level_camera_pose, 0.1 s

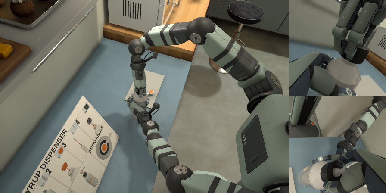R 35 790 653, -1 99 16, 17 16 -97, 39, tips 12 13 104, 20 64 105, 5 64 105, -8 34 52. L 36 860 655, 28 33 90, 96 0 -29, 65, tips 12 -1 105, 18 -78 106, 3 -79 105, -11 -79 102. Base. Camera 989, 5 79 61, 100 -7 0
R509697413499599516517516403039t500500500i500500500m500500500r500500500 L509715414528533590596500471065t500500500i500500500m500500500r500500500 B500500500

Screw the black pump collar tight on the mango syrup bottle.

R508697413506599515468516407024t503526494i499487498m500488497r500500498 L509715414527533590596500471050t501475499i500514501m500508500r500504500
